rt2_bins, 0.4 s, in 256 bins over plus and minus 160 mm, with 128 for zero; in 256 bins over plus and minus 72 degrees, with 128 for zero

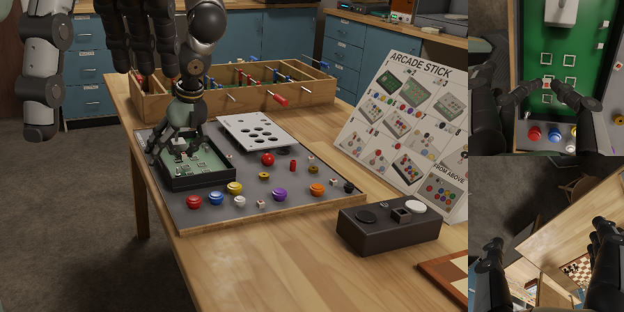R 493 -265 417, 0 0 -100, 0 100 0, 126, tips 0 -75 145, 23 74 147, 0 74 147, -23 74 147. L 335 322 72, -17 15 -97, 82 57 -6, 9, tips 0 15 144, 23 -77 146, 0 -12 146, -23 -77 146. Base. Camera 655 -545 507, -20 88 -44, 97 23 2

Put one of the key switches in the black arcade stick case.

0 128 128 128 128 128 128 0 128 128 128 128 128 128 128 128 128 128 128 128 131 128 116 128 128 122 255 128 128 128 128 128 128 128 128 128 128 128 128 128 128 128
